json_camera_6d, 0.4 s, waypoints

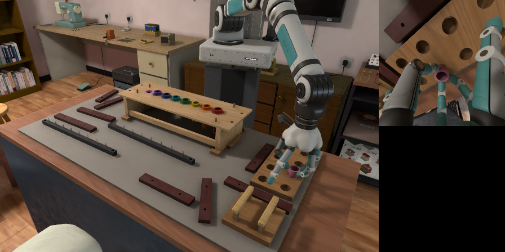R 314 125 810, 0 87 50, 82 28 -49, 29, tips 0 -23 146, 109 -35 133, 13 18 146, -14 19 146, -111 -36 130. Base. Camera 571, 0 -87 -50
{"arm": {"position": [0.314, 0.125, 0.810], "rotation": [0.569, -0.412, 0.712, 0.822, 0.283, -0.493], "gripper": 0.029, "thumb": [0.000, -0.023, 0.146], "index": [0.109, -0.035, 0.133], "middle": [0.013, 0.018, 0.146], "ring": [-0.014, 0.019, 0.146], "little": [-0.111, -0.036, 0.130]}, "base": [0.000, 0.000, 0.000]}

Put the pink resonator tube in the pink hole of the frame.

{"arm": {"position": [0.313, 0.122, 0.809], "rotation": [0.569, -0.412, 0.712, 0.822, 0.283, -0.493], "gripper": 0.010, "thumb": [0.000, 0.003, 0.129], "index": [0.105, -0.034, 0.136], "middle": [-0.001, -0.001, 0.131], "ring": [0.000, 0.000, 0.132], "little": [-0.106, -0.034, 0.135]}, "base": [0.000, 0.000, 0.000]}
